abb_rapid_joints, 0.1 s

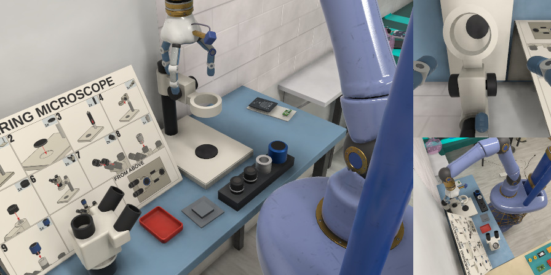R joints 1 23 22 88 -9 72 -53, 514 129 230, -1 0 -100, 24 97 0, 103, tips 0 -65 147, 56 33 147, -43 24 148. Torso joints 472. Base. Camera -266 510 678, 70 -40 -59, -50 -86 -2
MoveAbsJ [1.0,22.7,22.4,87.7,-8.7,71.8,-53.4], vmax, fine, tool0;
g_MoveTo 103.1;
Set_thumb [0.0,-64.8,146.6];
Set_index [55.7,32.7,146.8];
Set_middle [-42.9,24.2,147.6];
Set_torso [472.0];
Set_base [0.0,0.0,0.0];

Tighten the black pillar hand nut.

MoveAbsJ [0.0,25.3,22.3,84.1,-9.4,73.1,-53.1], vmax, fine, tool0;
g_MoveTo 116.2;
Set_thumb [0.0,-64.9,146.6];
Set_index [56.2,33.1,146.9];
Set_middle [-57.5,39.3,145.6];
Set_base [0.0,0.2,0.0];
